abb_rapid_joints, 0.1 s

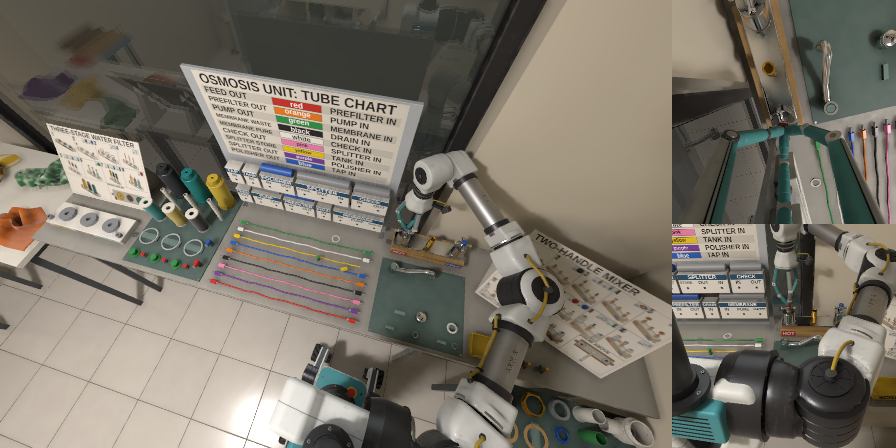R joints 97 21 -83 66 -90 99 83, 637 -41 138, 0 0 -100, -78 62 0, 0, tips 0 -5 200, 5 3 200, -5 3 200. Torso joints 310. Base. Camera 100 19 974, 47 19 -86, 36 -93 0
MoveAbsJ [97.3,21.2,-83.3,66.2,-90.4,98.6,83.4], vmax, fine, tool0;
g_MoveTo 0.0;
Set_thumb [0.0,-5.4,199.8];
Set_index [5.2,3.1,199.9];
Set_middle [-4.6,2.7,200.4];
Set_torso [310.3];
Set_base [0.0,0.0,0.0];

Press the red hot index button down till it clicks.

MoveAbsJ [96.8,21.3,-83.5,66.3,-90.7,98.1,83.4], vmax, fine, tool0;
Set_thumb [0.0,-0.2,198.0];
Set_index [-1.4,-0.7,197.4];
Set_middle [2.6,-2.0,197.8];
Set_base [-0.1,0.0,0.0];
